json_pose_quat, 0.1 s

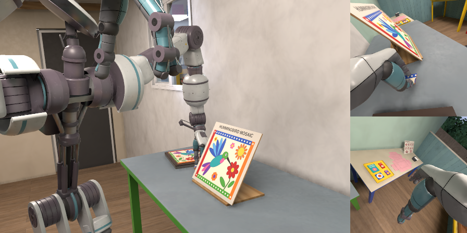R 648 -244 546, 0 0 -100, 100 0 0, 119, tips 21 -14 152, 30 130 154, 6 130 155. L 71 639 52, -9 -23 -97, -93 38 -1, 5, tips 20 -39 153, 24 -75 155, 9 -54 84. Base. Camera 969 -515 538, -66 73 -16, 75 66 -6
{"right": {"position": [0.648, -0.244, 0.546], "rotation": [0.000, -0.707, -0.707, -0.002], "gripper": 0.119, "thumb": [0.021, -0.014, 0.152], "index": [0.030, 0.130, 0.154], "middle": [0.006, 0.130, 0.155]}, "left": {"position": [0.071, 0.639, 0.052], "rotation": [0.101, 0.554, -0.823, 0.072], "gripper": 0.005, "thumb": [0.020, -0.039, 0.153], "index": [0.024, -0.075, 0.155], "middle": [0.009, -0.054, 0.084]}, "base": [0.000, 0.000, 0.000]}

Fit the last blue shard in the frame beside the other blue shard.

{"left": {"position": [0.071, 0.639, 0.059], "rotation": [0.101, 0.554, -0.823, 0.073], "gripper": 0.000, "thumb": [0.023, -0.060, 0.147], "index": [0.027, -0.055, 0.149], "middle": [0.009, -0.054, 0.081]}}
